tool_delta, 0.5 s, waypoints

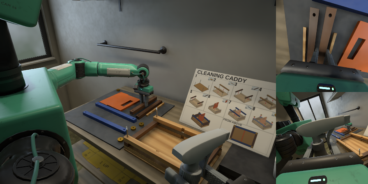R 69 272 258, -58 1 81, 80 17 57, 51. L 11 543 1039, 0 100 0, -78 0 63, 23. Base. Camera 585, -2 41 91, 100 5 0

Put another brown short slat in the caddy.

R501500500500500500495 L500500382500500500477 B500500500
